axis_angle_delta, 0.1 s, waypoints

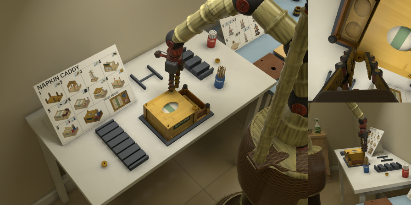R 518 295 123, 0 0 -100, -68 73 0, 23. Base. Camera -621 863 1447, 61 -25 -75, -38 -92 0

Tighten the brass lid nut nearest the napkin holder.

position: 0.0 0.0 0.0; rotation: -0.55 0.36 0.76 0.3; gripper: 4.6
base: 0.0 0.0 0.0
